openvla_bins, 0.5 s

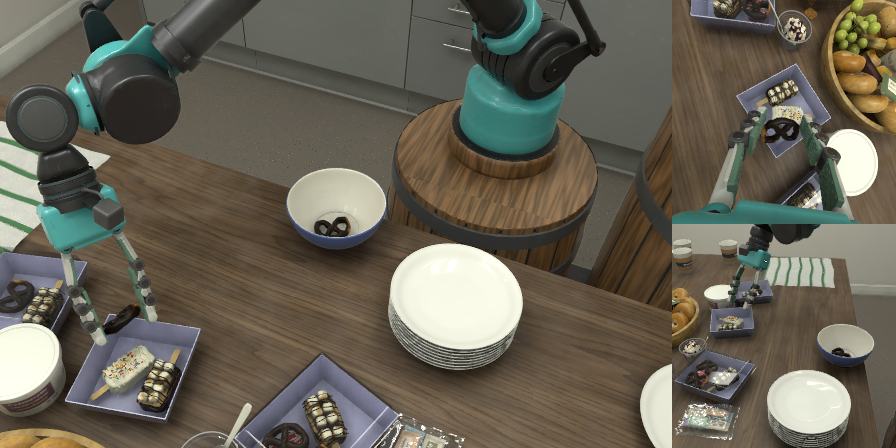R -264 115 807, 24 92 32, -82 37 -45, 51. Camera 759, 0 -68 -73

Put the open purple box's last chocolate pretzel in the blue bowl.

156 108 141 128 136 146 109
